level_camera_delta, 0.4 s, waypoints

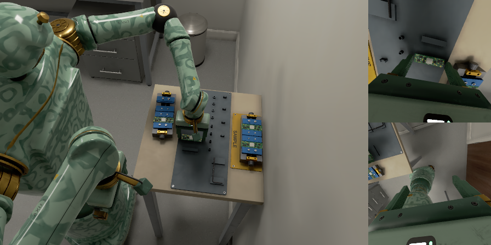R -148 649 228, 0 100 0, -13 0 -99, 110. L 37 926 554, 0 100 0, -99 0 12, 80. Base. Camera 1804, 1 83 55, 100 -1 0

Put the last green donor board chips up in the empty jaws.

R499500500500500500500 L500506500500500499500 B500500500
